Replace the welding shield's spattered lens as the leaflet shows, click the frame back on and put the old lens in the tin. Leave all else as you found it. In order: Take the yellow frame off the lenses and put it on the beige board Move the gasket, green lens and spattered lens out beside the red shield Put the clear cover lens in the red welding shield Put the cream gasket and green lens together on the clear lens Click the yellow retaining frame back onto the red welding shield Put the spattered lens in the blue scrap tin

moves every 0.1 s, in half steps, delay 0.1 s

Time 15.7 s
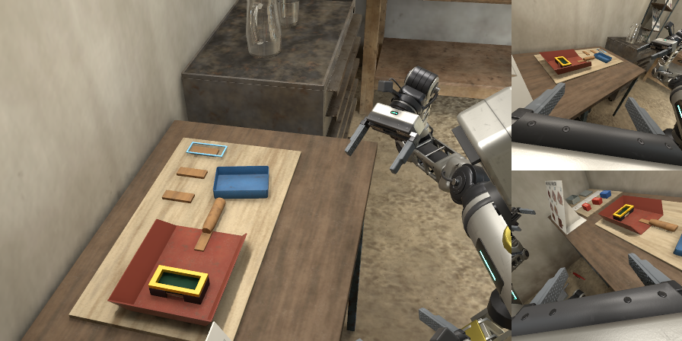C538 R551689489440549436432511572110e594727555 L542686381456531584589503545110e586736313

hold
R500496500 L500496500
R500482500e500482500 L500482500e500482500
R500466500e500468500 L500466500e502466500
R500454500e500454500 L500454500e500454500
R500448500e502446504 L500448500e496448498
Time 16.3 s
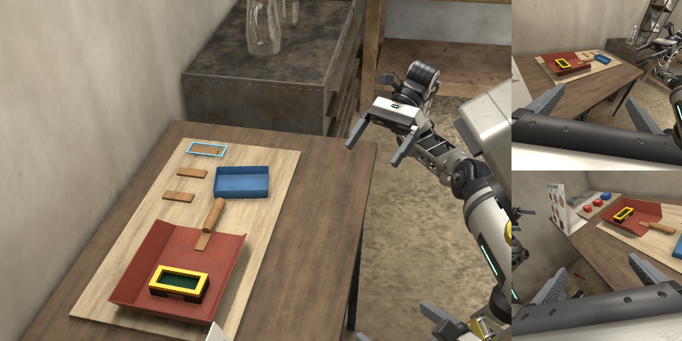C538 R551684489440549436432511572110e594722555 L542681381456531584589503545110e586731313

R500452500e502450504 L500452500e496452498
R500460500e502460500 L500460500e498460500
R500462500e500462500 L500462500e500462500
R500462500e500462500 L500462500e500462500
R500464500e500464500 L500464500e500464500
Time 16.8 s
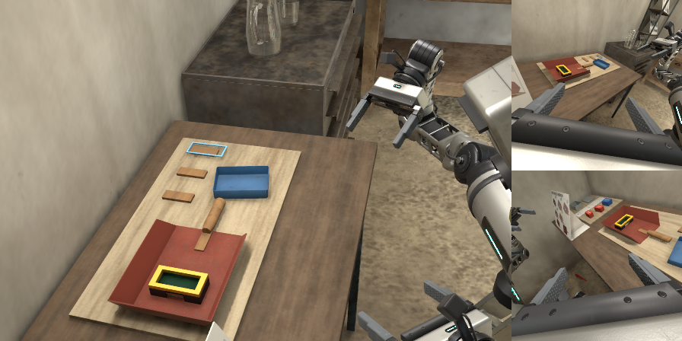C538 R551672489440549436432511572110e595710556 L542669381456531584589503545110e585719313

R500468500e498468498 L500466500e502468502
R500476500e494480494 L500476500e506476504
hold
hold
hold
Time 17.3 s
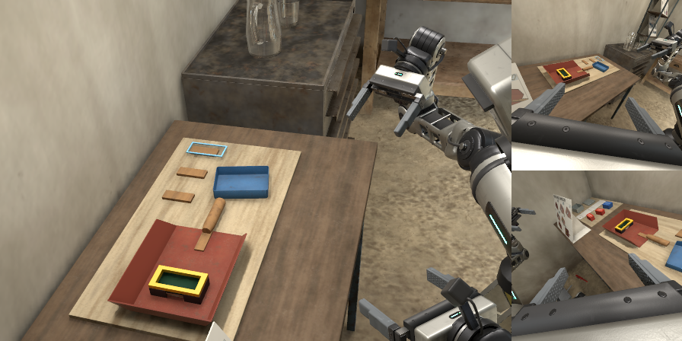C538 R551666489440549436432511572110e594703555 L542663381456531584589503545110e586712313

hold
hold
B501500500
B505500498
B509500496
B507500496
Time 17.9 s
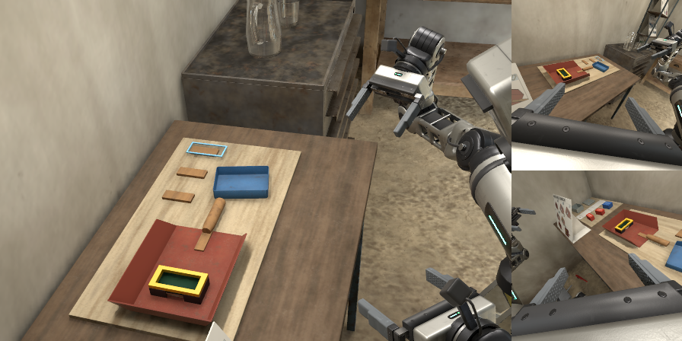C538 R551666490440549437432511573110e594703555 L541663381456531584589503545110e585712313

hold
B501500499
hold
B503500499
B504500498
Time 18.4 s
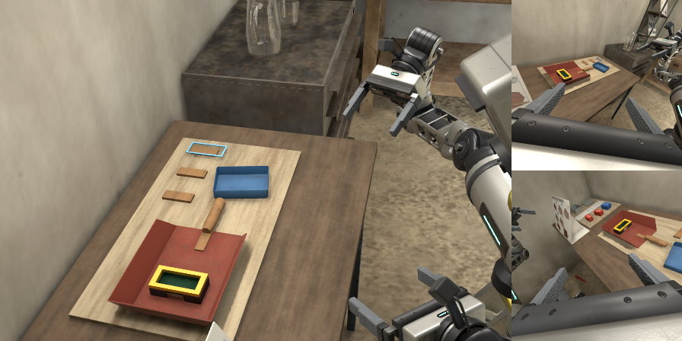C538 R549666490440549437433511573110e593703555 L538663381457531585590503545110e581712314

B505500498
B506500497
B506500497
B507500497
B508500497
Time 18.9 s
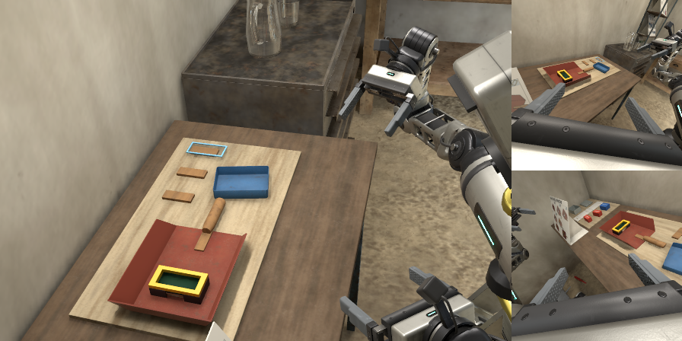C538 R546666491439549438433511574110e591703556 L535663382458531585590503544110e578712314

B509500496
B509500495
B509500495
B510500495
B510500495
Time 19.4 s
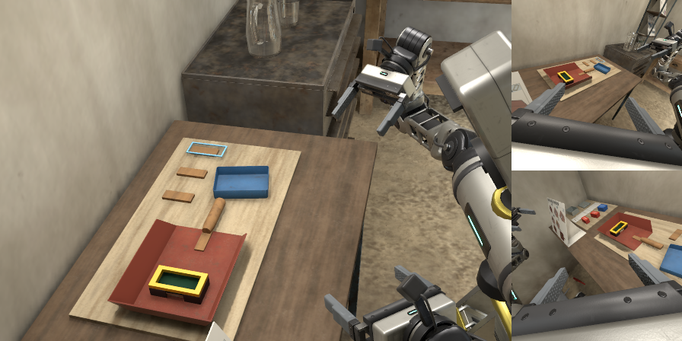C538 R543666491438549439435511575110e588703556 L530663383459531586591503542110e571712314

B510500495
B511500495
B511500495
B511500495
B511500495
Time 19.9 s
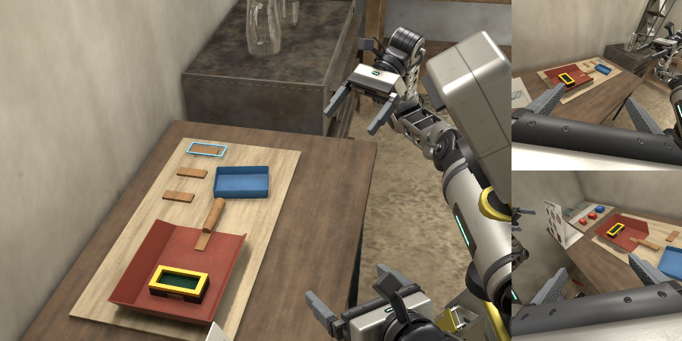C538 R538666493437549440436511576110e585703556 L523663385461531587591503541110e563712315

B510500495
B510500495
B510500495
B510500495
B509500496
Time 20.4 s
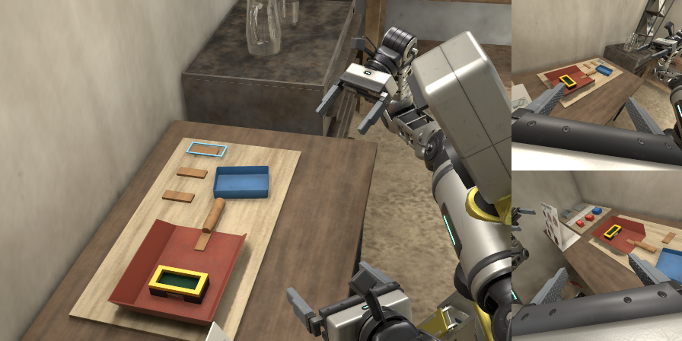C538 R534666494436549441437511577110e582703557 L516663386462531587592503539110e555712316

B509500496
B508500496
B507500496
B506500497
B506500497
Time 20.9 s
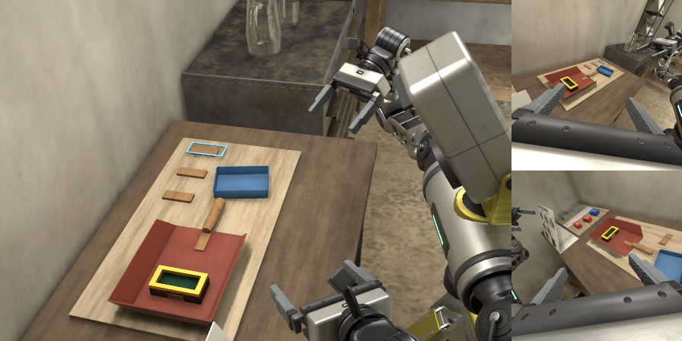C538 R530666495435549442439511578110e579703557 L511663388464531588593503537110e549712317

B505500498
B504500498
B503500498
B503500499
hold
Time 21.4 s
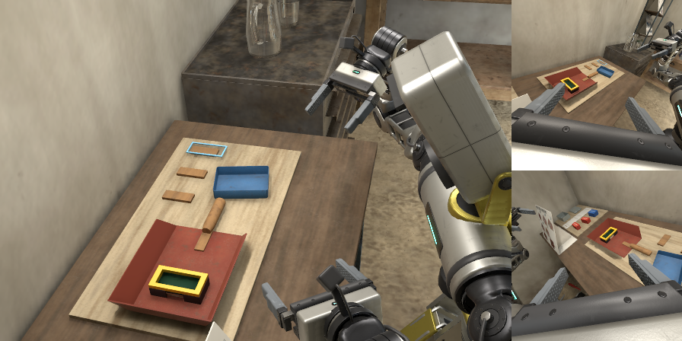C538 R528666496434549443439511579110e578703557 L508663388464531588593503537110e546712317

hold
hold
hold
hold
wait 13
R486520507500500500460
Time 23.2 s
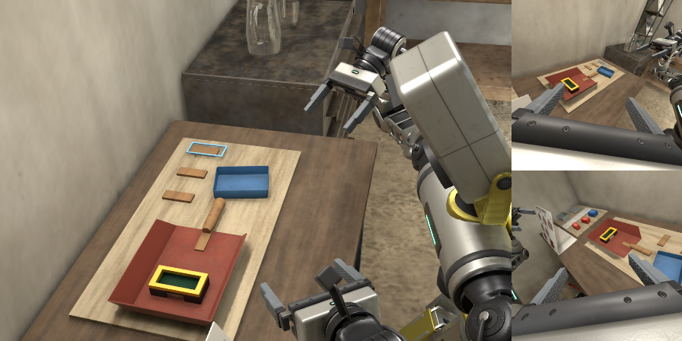C538 R528666496434549443439511579110e577703557 L508663388464531588593503537110e545712317

R471540513
R451560516
R435570513500502498500
R422572503502504498500
R416566492502504498500
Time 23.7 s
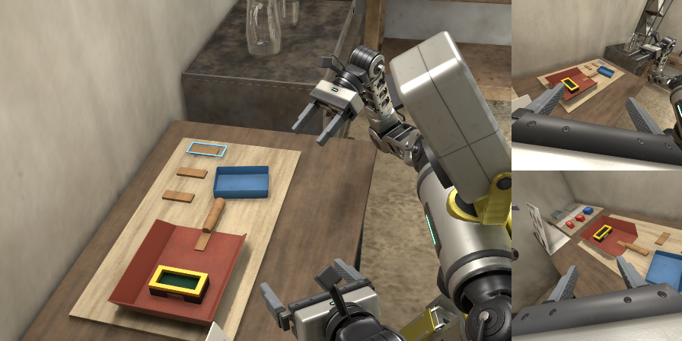C538 R516680499435550443440512579070e576716552 L508663388464531588593503537110e545712317

R411556478502506496500
R410546466502508494500
R414536458502512494500e456460508
R418528454504514492500e423482489
R418520448504514490500e399494470
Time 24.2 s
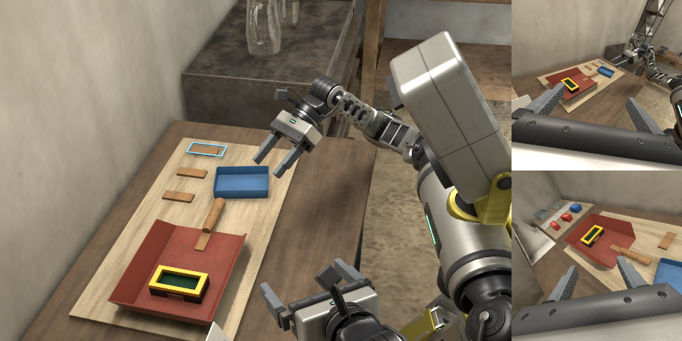C538 R492693490434555449446513583070e571713553 L508663388464531588593503537110e545712317

R415516440503516488500e390488459
R417514434505520486500
R419512432505524486500
R423512429507526482500
R427512427507528480500
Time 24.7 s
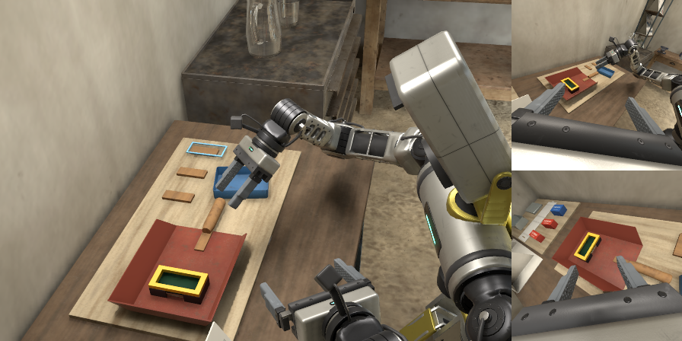C538 R470698473434566463463515592070e542710539 L508663388464531588593503537110e545712317

R433514431507530480500
R439516435509530478500
R447520442509530478500
R454526446507530478500
R460534452507530478500
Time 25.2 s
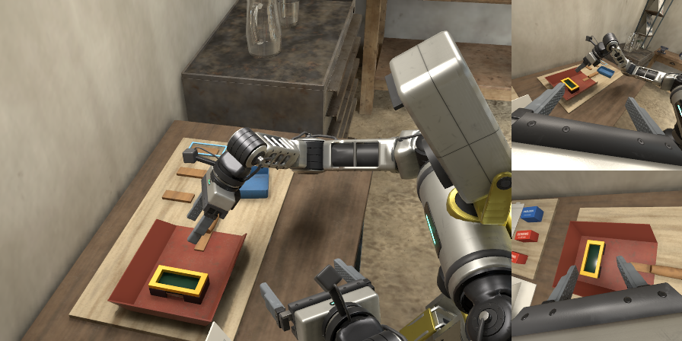C538 R454703455443581485491512599070e520702514 L508663388464531588593503537110e545712317

R464538458509530478500e472468421
R473546467509530478500e479464433
R479552479507530480500e486466447
R487552489505528482500e492484452
R494546494505522486500
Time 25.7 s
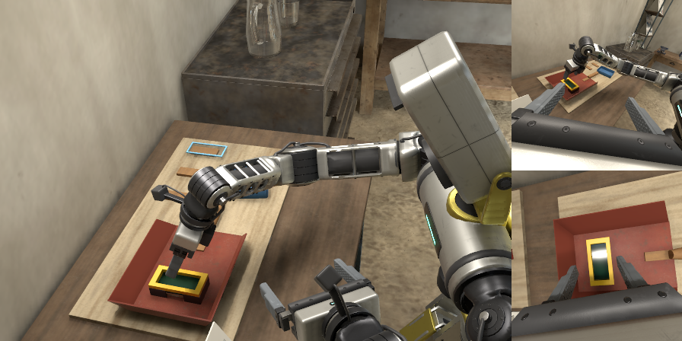C538 R446716446460592505519503598070e513693494 L508663388464531588593503537110e545712317

R498532498504512490500
hold
hold
hold
R496518504
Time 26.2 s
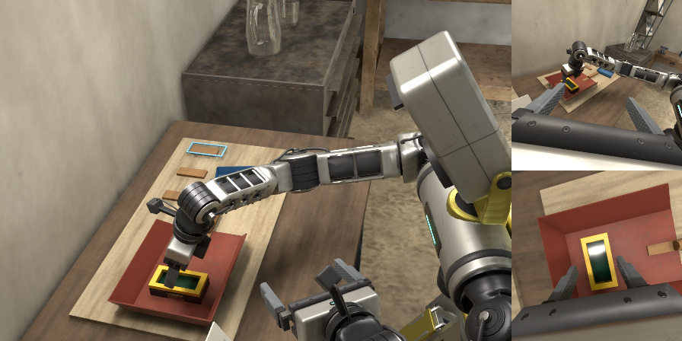C538 R446721446466594510527500596070e513693489 L508663388464531588593503537110e545712317

R490536508
R492540508500502500500
R498536502
R500526500
R500518500
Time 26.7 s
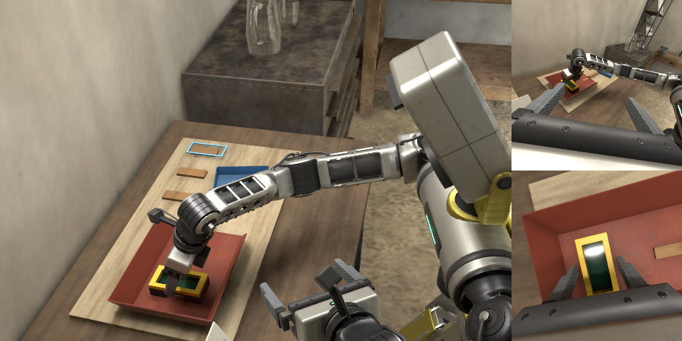C538 R445730447466594510528500596070e513697490 L508663388464531588593503537110e545712317

hold
R500504500
hold
hold
R500498500500500500480
hold
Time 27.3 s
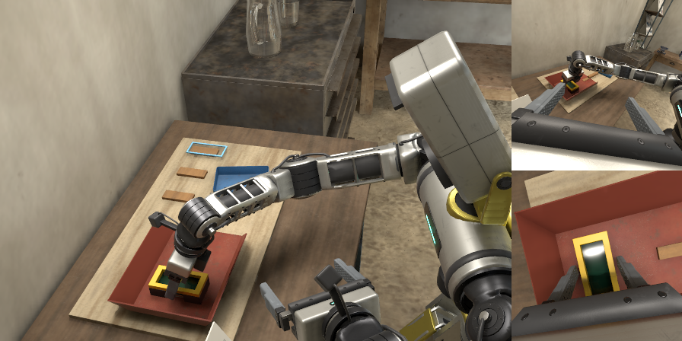C538 R445732447466594510528500596070e514698490 L508663388464531588593503537110e545712317

hold
R500500500
hold
R500496500
R500492500500500500490
R500484500
R500476500
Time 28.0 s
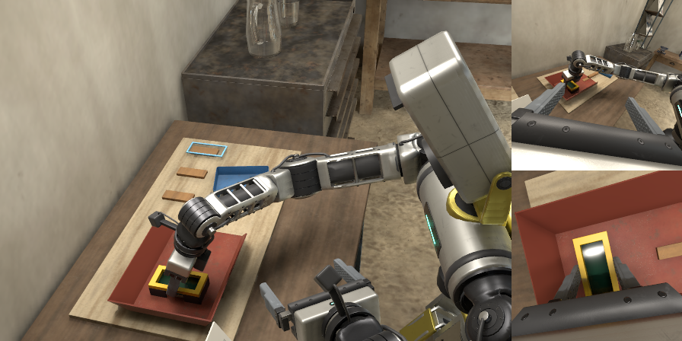C538 R445731447466594510528500596057e514698490 L508663388464531588593503537110e545712317

R500468500
R500464500
R500476500
hold
R500500500
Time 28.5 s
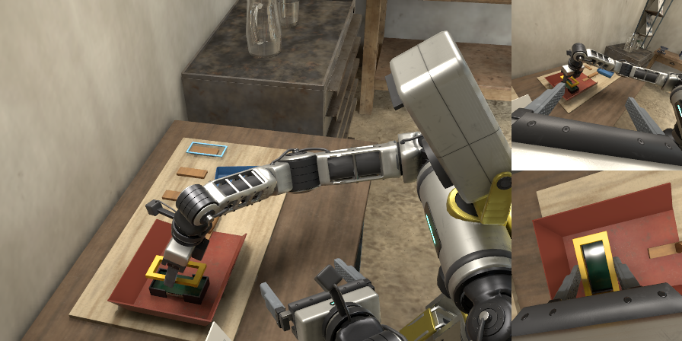C538 R445724447466594510528500596057e513694489 L508663388464531588593503537110e545712317

hold
R502496502
R513482519
R528466541500498502500
R543468564e512496584
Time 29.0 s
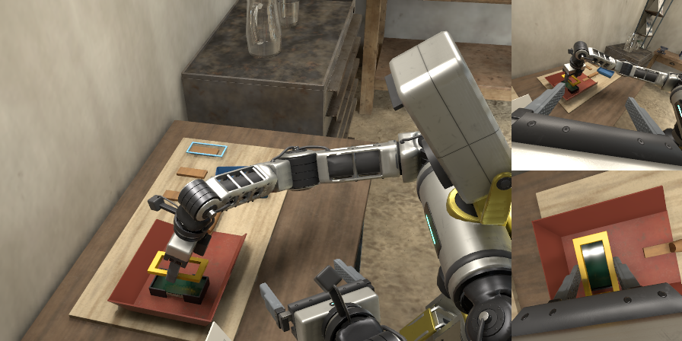C538 R447721449466593510528500596057e513694491 L508663388464531588593503537110e545712317

R553480578500496498500e521484605
R560492583e531476613
R562498585500498498500e541476610
R562504585500498498500e551488604
R562510585500496498500e556498594
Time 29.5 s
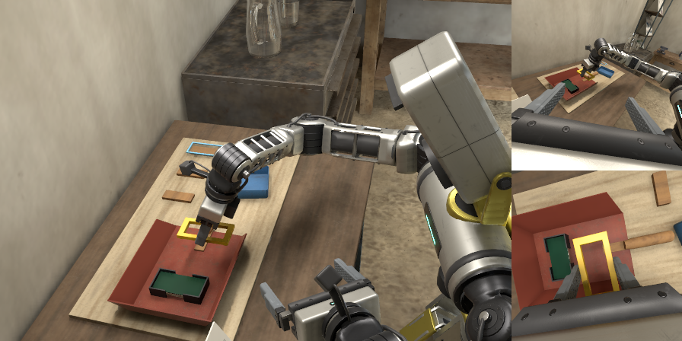C538 R461717471464593509525500597057e520690518 L508663388464531588593503536110e545712317

R560518585
R558524586500498498500
R556528580500498498500
R553534574500496498500
R543542560
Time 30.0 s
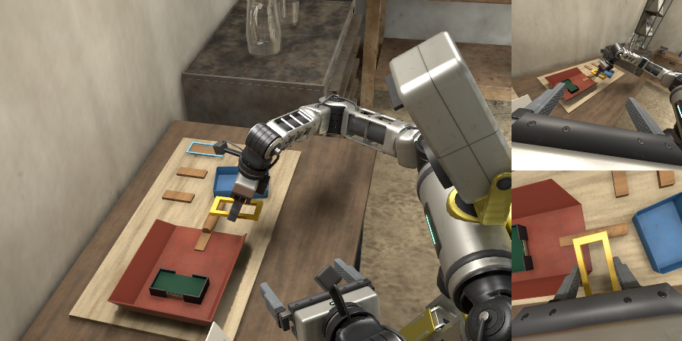C538 R477722493465593508522501597057e537692541 L508663388464531588593503537110e545712317

R532546545
R517546525
R509544512
R502536504502498500500
R500524500
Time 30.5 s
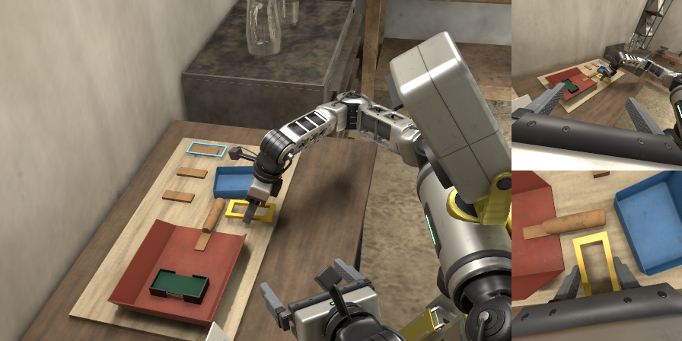C538 R483734502465594507521500598057e550695550 L508663388464531588593503537110e545712317

R500512498500500500500
hold
hold
R500500500500500500514
R500500500500500500510
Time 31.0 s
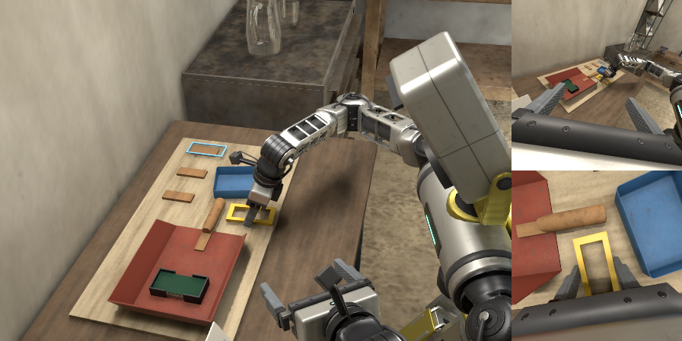C538 R483737501465594507521500598059e550696550 L508663388464531588593503537110e545712317

hold
hold
R498496500
R498474498
R494450490
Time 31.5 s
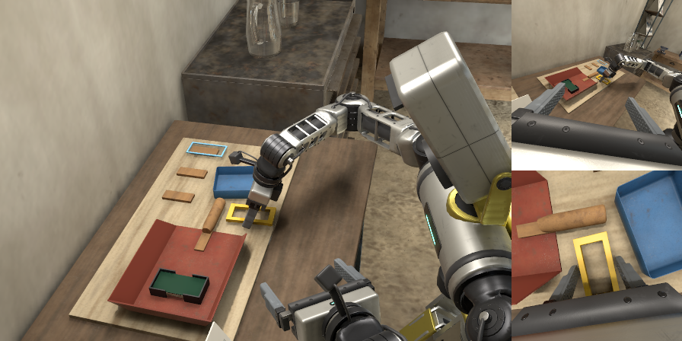C538 R483736501466594507521500598067e550696550 L508663388464531588593503537110e545712317

R476442465500502500500
R459450440
R451462424500502500500
R448474420500504500500
R446482416
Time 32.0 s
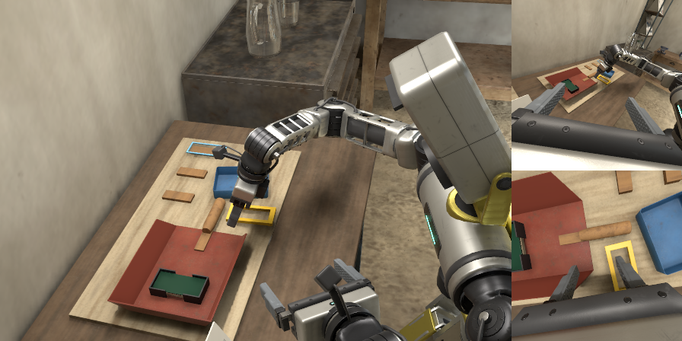C538 R474723488466594508522500597067e537693540 L508663388464531588593503537110e545712317

R444488416500502502500
R444492416500502502500
R446496416500502502500
R444500414500502502500
R444504416500502502500
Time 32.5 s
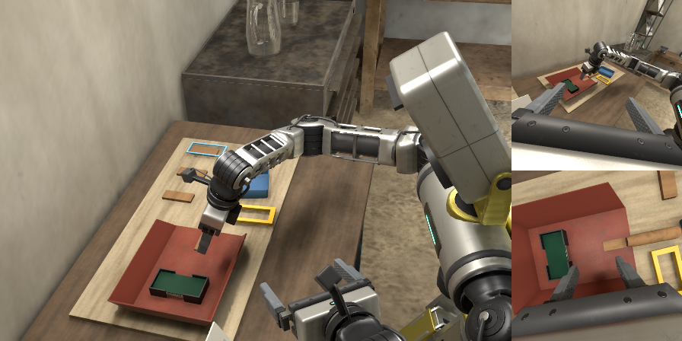C538 R459721465466594509525500597067e520691518 L508663388464531588593503537110e545712317

R448512420500502500500
R453518428498502500500
R466526449500502502500
R479528471
R489520488
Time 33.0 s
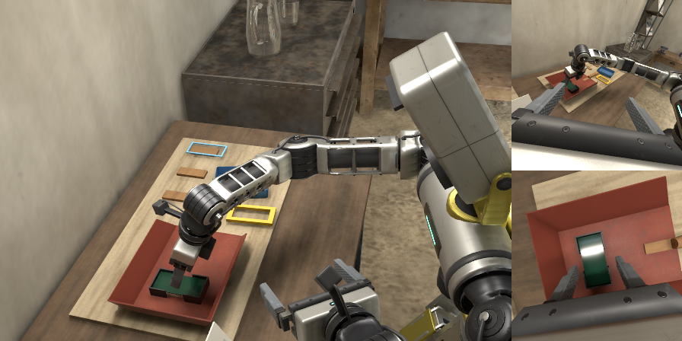C538 R448725447466594510527499596067e513689495 L508663388464531588593503537110e545712317

hold
hold
hold
R492512502498502500495
R484524505
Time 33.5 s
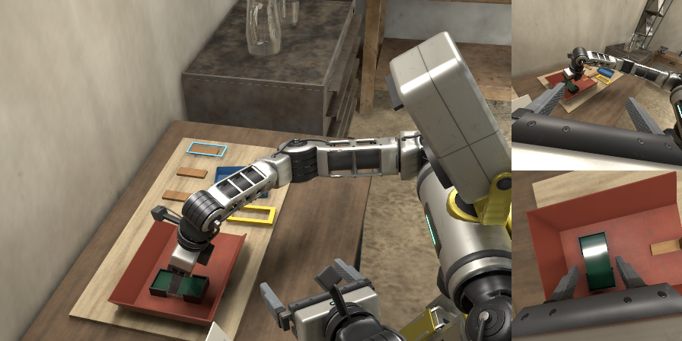C538 R447727446466593510527500596067e513690494 L508663388464531588593503537110e545712317

R488530505
R496528502
R500522500
R500516500
hold
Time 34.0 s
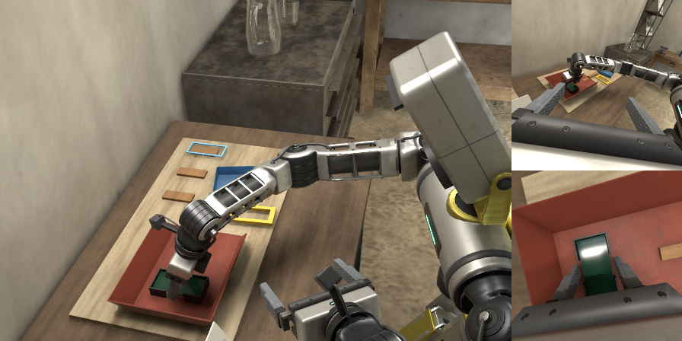C538 R445734447466594510528500596062e513693493 L508663388464531588593503537110e545712317

R500502500
hold
hold
R500500500498500500481
hold
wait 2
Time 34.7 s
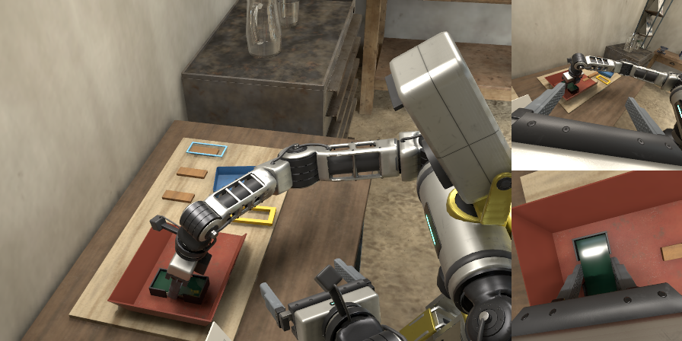C538 R445734447466594509528501596050e513693493 L508663388464531588593503537110e545712317

R500488500
R500466502
R497442516500500500490
R494428542
R491436570
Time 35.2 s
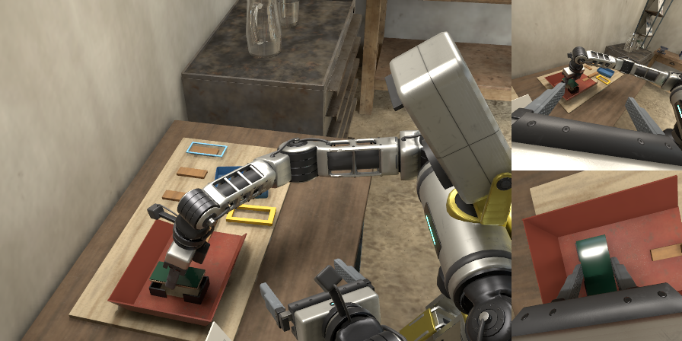C538 R444726449466594509528501596050e513690494 L508663388464531588593503537110e545712317

R488456591
R485478603
R485492607
R485502607
R485510609
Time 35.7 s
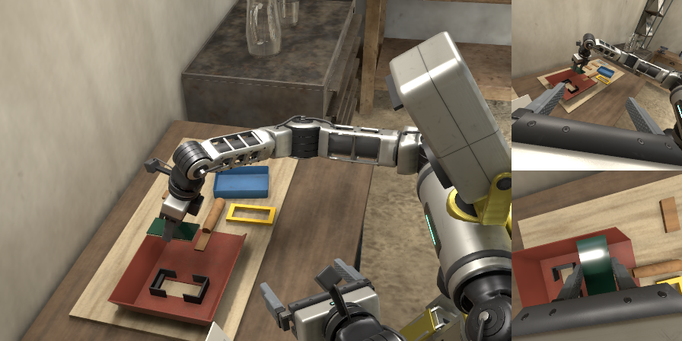C538 R440718475466594509528501596050e516685509 L508663388464531588593503537110e545712317

R487516607
R487520603
R488522593502502500500
R489522577
R492514550
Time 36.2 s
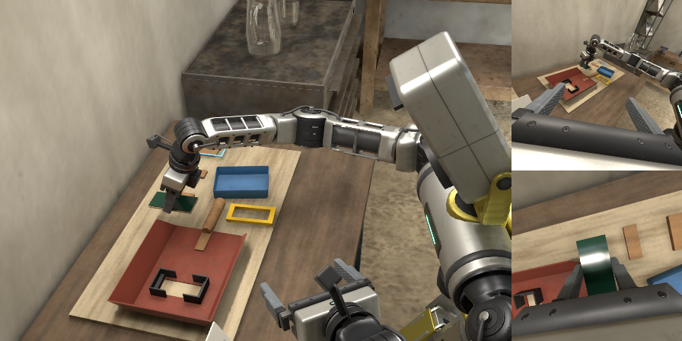C538 R437722502466594509528501596050e521687521 L508663388464531588593503537110e545712317

R497506522
hold
hold
R499506528
R496512556
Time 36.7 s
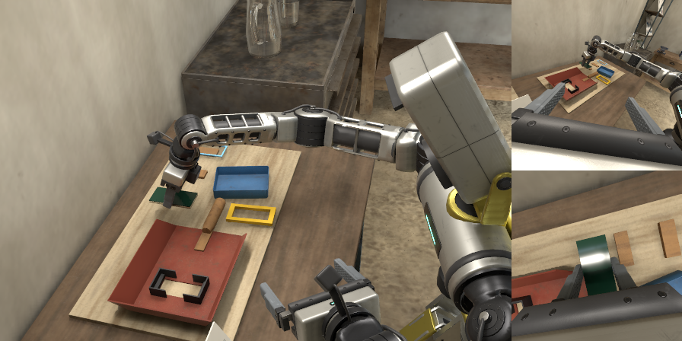C538 R436724507466594510528500596050e522688523 L508663388464531588593503537110e545712317

R497522570
R497530564500498500500
R498536546
R499538524
R500534510
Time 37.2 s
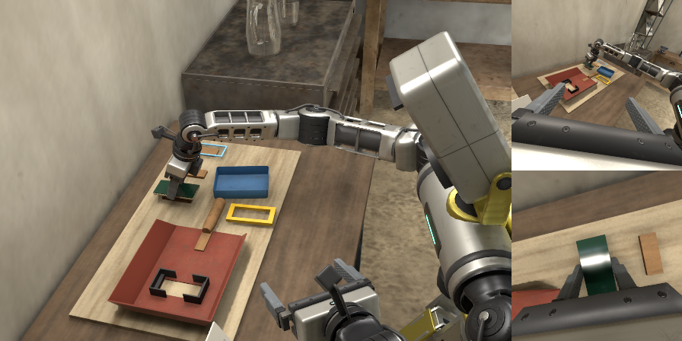C538 R435732523466594509528500596050e525690527 L508663388464531588593503537110e545712317

R500524504
hold
hold
hold
R500502498500500500514
R500502498500500500513
